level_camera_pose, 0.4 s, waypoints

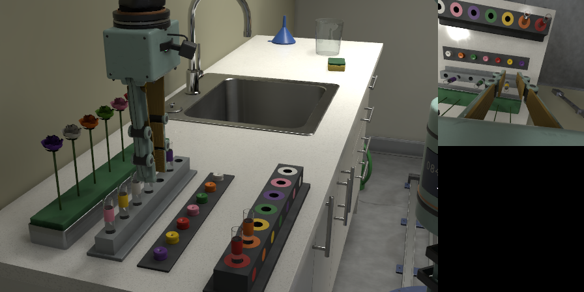R -118 400 904, 2 100 0, -31 0 -95, 34. Base. Camera 562, 0 38 93, 100 0 0
R471600476502600500469500405034 B500500500

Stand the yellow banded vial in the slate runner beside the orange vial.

R456604483500600500469500405034
